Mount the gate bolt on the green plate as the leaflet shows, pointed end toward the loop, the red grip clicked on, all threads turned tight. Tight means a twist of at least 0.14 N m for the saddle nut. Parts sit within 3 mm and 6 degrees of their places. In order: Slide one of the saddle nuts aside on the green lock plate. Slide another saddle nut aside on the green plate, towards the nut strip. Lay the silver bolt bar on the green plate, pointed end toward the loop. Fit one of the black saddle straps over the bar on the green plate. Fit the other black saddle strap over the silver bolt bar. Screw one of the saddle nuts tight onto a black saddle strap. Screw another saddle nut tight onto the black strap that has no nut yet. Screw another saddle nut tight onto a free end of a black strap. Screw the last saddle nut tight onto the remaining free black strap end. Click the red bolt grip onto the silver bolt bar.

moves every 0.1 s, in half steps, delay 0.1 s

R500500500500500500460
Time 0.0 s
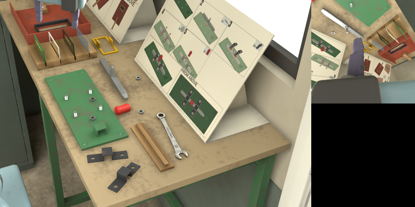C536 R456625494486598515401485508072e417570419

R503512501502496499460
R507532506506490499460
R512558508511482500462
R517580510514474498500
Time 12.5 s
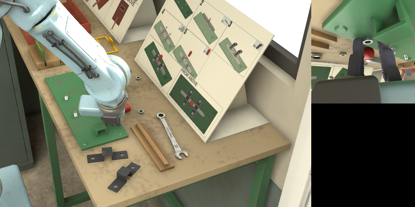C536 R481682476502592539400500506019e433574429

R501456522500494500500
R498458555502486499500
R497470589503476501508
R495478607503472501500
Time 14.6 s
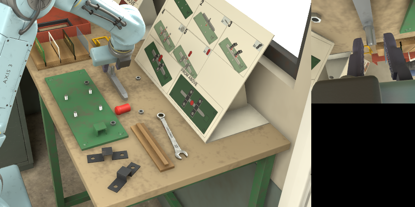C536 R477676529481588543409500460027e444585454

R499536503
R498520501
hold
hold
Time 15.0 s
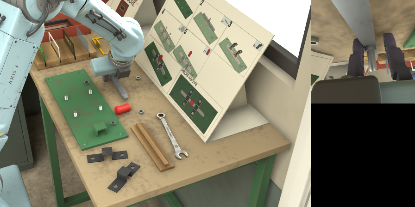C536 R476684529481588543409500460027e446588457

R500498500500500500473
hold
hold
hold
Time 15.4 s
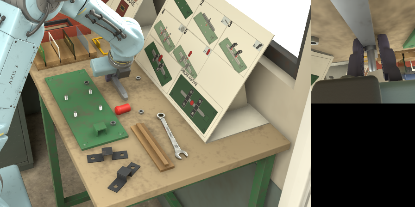C536 R476683529481588543409500460016e446587457

hold
hold
hold
hold
R500480500
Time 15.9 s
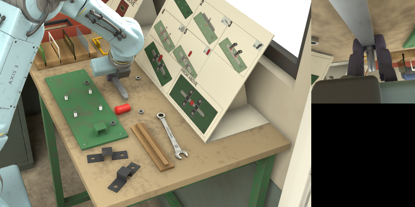C536 R476683529481588543409500460015e446587457

R498456496
R487436480
R477430458500498500500
R466450436500496500500
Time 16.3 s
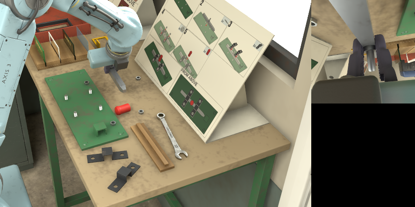C536 R475674526481588543409500459015e443584453

R456478421500496500500
R451494414501496502500
R451500414501496502500
R456514419
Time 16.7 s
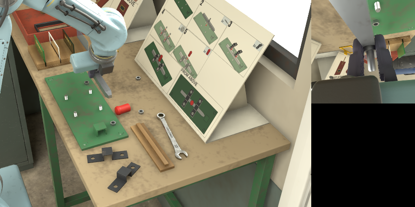C536 R466669509480588543410500457015e434576439

R463530431500498500500
R479538457
R494534485498498501500
R499522498
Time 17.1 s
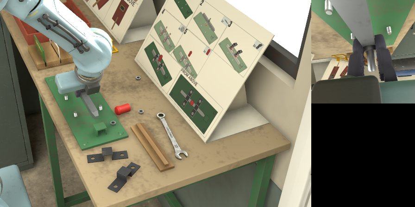C536 R459676497479588543410501455015e430573432

hold
hold
hold
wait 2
R499508498
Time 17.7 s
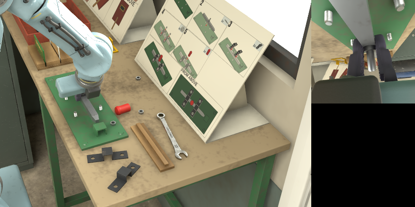C536 R459678497479588542411500455015e431574433

R499518498502500499500
R500518500
R500512500
hold
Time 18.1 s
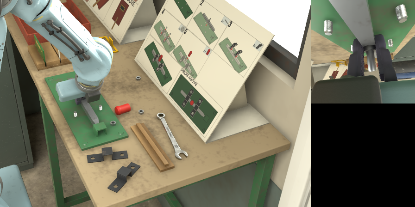C536 R459681497479588543411501455015e433575435

hold
R500498500
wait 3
R500500500500500500510
R500500500500500500508
hold
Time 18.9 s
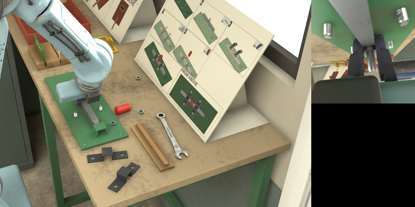C536 R459681497479588543411501455017e433575435

hold
hold
hold
R501478497
R504456494500502500500
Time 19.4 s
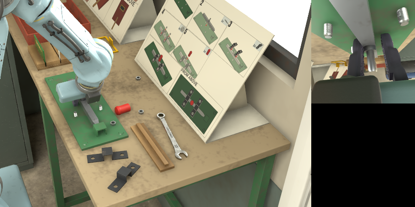C536 R459681497479588543411501455024e433575435

R512442473497504499500
R524444450496508500500
R534466424495510498500
R539494411495512498510
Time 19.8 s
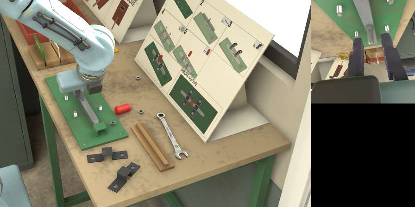C536 R463669489482589542409501459024e427572427

R541508405493514499500
R541510405493514499500
R541510405493514499500
R542512403493514499500
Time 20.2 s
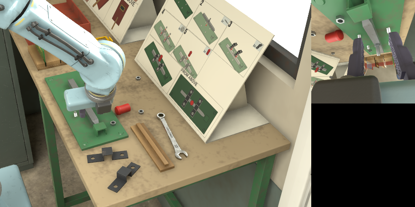C536 R472670469487591539405500468034e424571420

R540512406493514499500
R538516413495512498500
R525526443495508498500
R512532473
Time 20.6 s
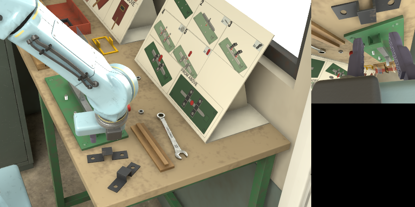C536 R481673450491593537403500477034e426571417

R503522492
R501508497500502500500
hold
hold
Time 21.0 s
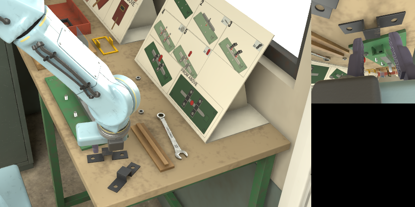C536 R482677448492593536402500479034e429572418

R501512506
R498524510500502500500
R497528508
R496522502
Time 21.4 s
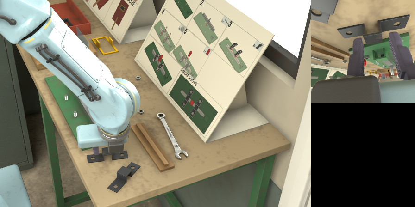C536 R482681449492593536402500480034e431572420

R500514500
hold
hold
R500498500500500500466
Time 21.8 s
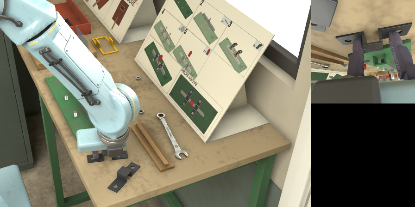C536 R481683449492593536402500480034e434573421

hold
R500500500
hold
hold
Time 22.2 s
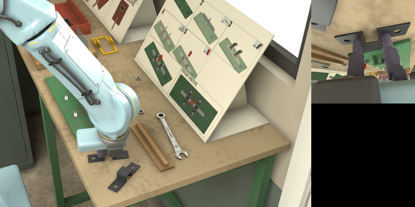C536 R481683449492593536402500480023e434573421

hold
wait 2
R498480501
R497460508
R488450532500494500500
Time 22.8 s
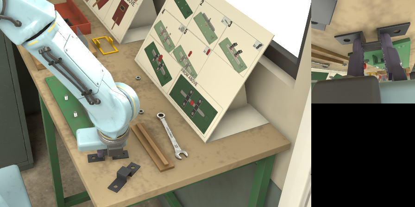C536 R481682449492593536402500480023e432572420

R477454558500488500500
R468468577500484500500
R463482586500482500500
R464488592500482500500
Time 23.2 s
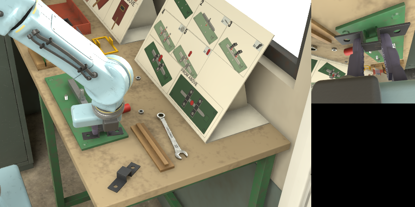C536 R477672460490593535404500472023e425571419

R463490590500482500500
R464496588502482499500
R467504580503484501500
R479516551503490501500
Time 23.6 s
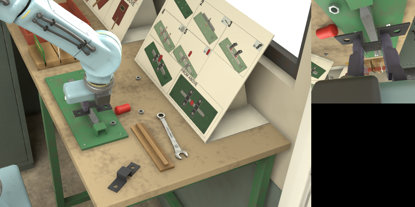C536 R468670480486593533409500459023e425572424

R492526521500496500500
R500520504
hold
R499500498
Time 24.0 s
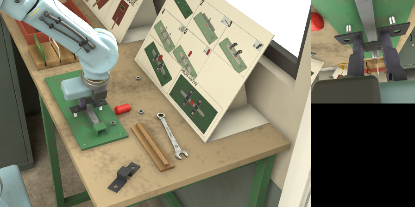C536 R466675487484593533411500455023e429573428

hold
hold
hold
R500502500
R498504505
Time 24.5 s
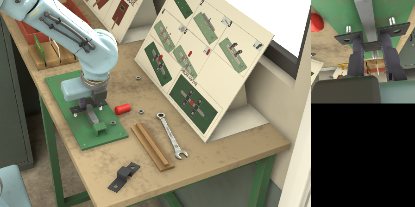C536 R465675486484593533411500455023e429573428

R497506508502500499500
R495508509
R496508506
R498508505
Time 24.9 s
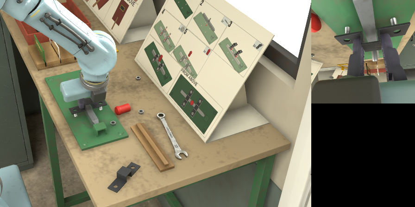C536 R465676488484593534411501455023e429573429

R499508503
R500510500
R500512500
R500512500
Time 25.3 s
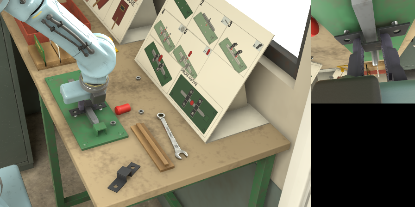C536 R464678488484593534411501455023e430573431

R500510500
R500510500
R500510500
R500506500
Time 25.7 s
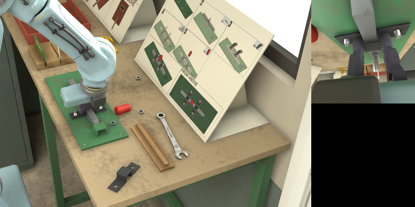C536 R464681489484593534411501455023e432574432

hold
hold
R500500500500500500500
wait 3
R500500500500500500510
R500500500500500500506
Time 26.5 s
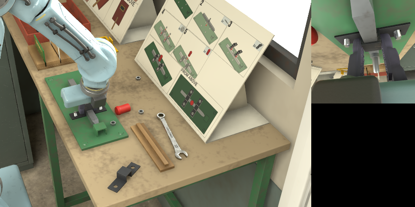C536 R464681489484593533411500455023e432574433

hold
hold
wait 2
R502478499
R507458490500496496500
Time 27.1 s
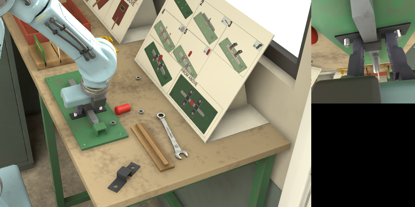C536 R464681489484593533411500455029e432574433

R522456460496488486500
R537466429491482480505
R546480410488476477500
R545494404485474476500
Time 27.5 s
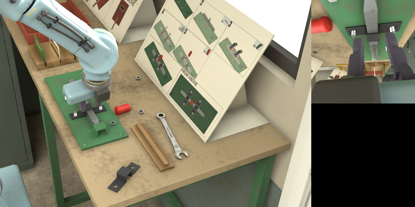C536 R469673480489595530415507448031e426572425

R549500402482472479500
R548502400481472482500
R547504398480470489500
R543504400478470494500
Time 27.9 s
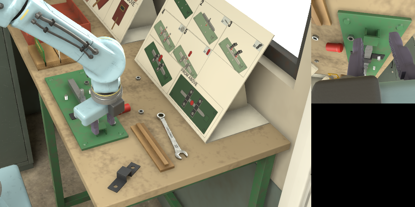C536 R480672460500598518429512431034e424571419

R544508402479472496500
R541512410479474498500
R527524438485482500500
R512534473492492501500
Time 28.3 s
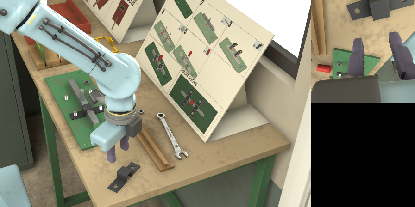C536 R489673439501600503446503416034e427571419

R503526492
R501510497500498500500
hold
hold
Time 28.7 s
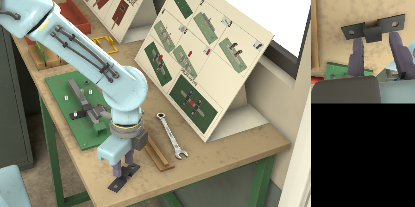C536 R491678435500600500449500414034e432572421

hold
R502512499
R502524499
R502528499
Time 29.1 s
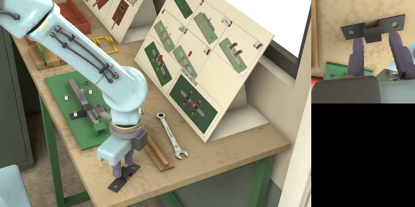C536 R491679435500600500449500414034e432572421

R499524498
hold
R500504500
hold
